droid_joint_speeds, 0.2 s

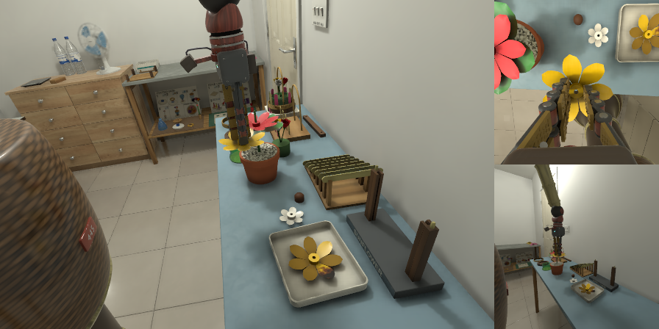R joints -18 17 39 97 0 27 18, 515 154 228, 1 0 -100, 0 -100 0, 20. Torso joints 418. Camera 440 -386 489, 12 84 -54, 97 -22 -12

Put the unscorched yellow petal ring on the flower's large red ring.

[-0.15, -0.15, -0.23, -0.07, 0.00, 0.46, 0.15, 0.90, 0.000]
